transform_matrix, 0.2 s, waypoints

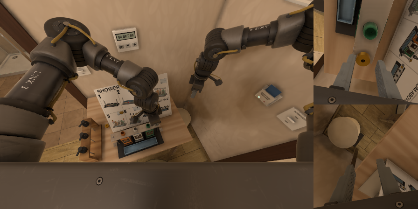R 526 -216 1011, 0 0 -100, -94 35 0, 36. L 375 6 963, 5 -15 -99, 95 32 0, 34. Base. Head 0 56. Camera 121 -1 1497, 56 0 -83, 0 -100 0
right matrix: -0.352 -0.936 0.003 0.526 -0.936 0.352 -0.002 -0.216 0.001 -0.003 -1.000 1.011; gripper: 0.036
left matrix: -0.314 0.948 0.053 0.375 0.936 0.318 -0.148 0.006 -0.158 0.003 -0.987 0.963; gripper: 0.034
base: 0.000 0.000 0.000
head: -0.002 0.980

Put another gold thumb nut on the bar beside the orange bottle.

right matrix: -0.352 -0.936 0.003 0.526 -0.936 0.352 -0.002 -0.215 0.001 -0.003 -1.000 1.011
left matrix: -0.297 0.954 0.046 0.385 0.944 0.300 -0.140 0.044 -0.147 0.001 -0.989 0.979; gripper: 0.074
